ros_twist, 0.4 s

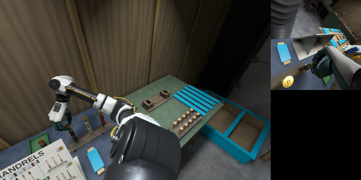R 426 -375 1014, 0 0 -100, 9 100 0, 17, tips 15 29 124, 23 61 125, 6 62 125, -10 43 56, -22 42 51. Base. Head -79 40. Camera 8 -89 1559, 15 -75 -64, -98 -20 0

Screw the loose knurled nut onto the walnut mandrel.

twist: {linear: {x: 0.000, y: -0.001, z: -0.013}, angular: {x: 0.00, y: 0.00, z: -0.17}}
gripper: {position: 0.002}
thumb: {thumb_x: 0.000, thumb_y: 0.000, thumb_z: 0.000}
index: {index_x: 0.000, index_y: 0.000, index_z: 0.000}
middle: {middle_x: 0.000, middle_y: 0.000, middle_z: 0.000}
ring: {ring_x: 0.000, ring_y: 0.000, ring_z: 0.000}
little: {little_x: 0.000, little_y: 0.000, little_z: 0.000}
cmd_vel: {linear: {x: 0.000, y: 0.000}, angular: {z: 0.000}}
head: {pan: 0.00, tilt: 0.00}
